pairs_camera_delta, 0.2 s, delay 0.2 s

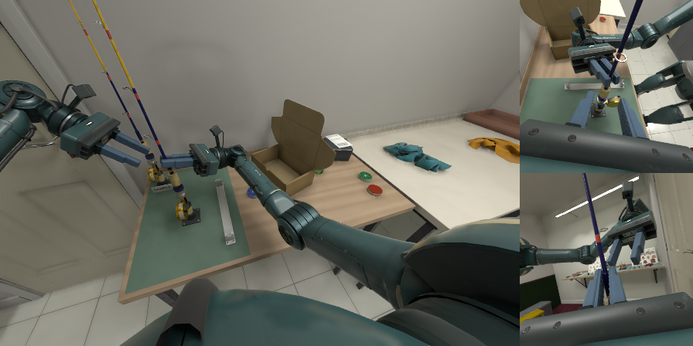R -241 -29 444, -78 12 -62, -57 -55 61, 10. L -301 -43 432, 77 46 44, 3 66 -75, 40. Base. Head -17 41. Camera 518, 0 -75 -66

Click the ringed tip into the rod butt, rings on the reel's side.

R: position x=-1 y=+1 z=+1 rotation rx=+0.2 ry=+0.0 rz=+0.0 grip=-10 | L: position x=+0 y=+0 z=+0 | base forward=+0 left=+0 turn_left=+0.0
